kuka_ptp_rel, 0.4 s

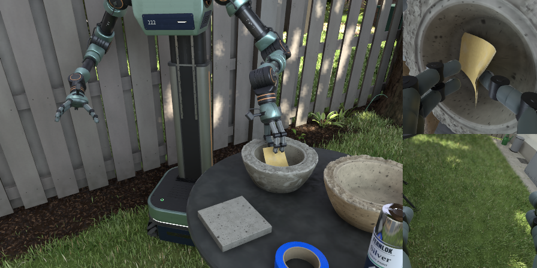R joints -31 41 104 118 -20 -18, 443 -300 858, 79 49 -37, 60 -75 29, 126, tips 0 -75 146, 12 74 147, -12 74 147. L joints -7 41 101 21 -68 43, 488 490 835, 42 26 -87, -73 -46 -50, 20, tips 0 19 146, 12 -18 147, -12 -18 147. Torso joints 750. Camera 1401 528 1330, -86 -27 -44, -28 96 -4

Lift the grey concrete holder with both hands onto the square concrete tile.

R: PTP_REL {A1 -0.04, A2 0.02, A3 0.03, A4 0.10, A5 0.03, A6 -0.10}
L: PTP_REL {A1 -0.74, A2 1.43, A3 2.01, A4 0.82, A5 -1.07, A6 1.33}
L: GRIP(34.3)
L: SET_thumb({thumb_x 0.0, thumb_y 7.6, thumb_z -0.6})
L: SET_index({index_x 0.0, index_y -7.7, index_z -0.1})
L: SET_middle({middle_x 0.0, middle_y -7.8, middle_z -0.6})
